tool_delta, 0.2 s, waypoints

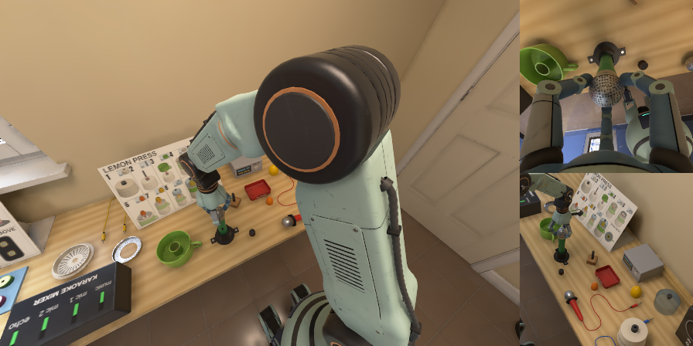R -152 547 324, 0 100 0, 95 0 -30, 45, tips 0 -31 146, 27 15 146, -26 16 146. Base. Camera 734, 0 72 69, 100 0 0

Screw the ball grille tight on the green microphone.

R500500499500500513507t500496500i504503500m496502500 B500500500
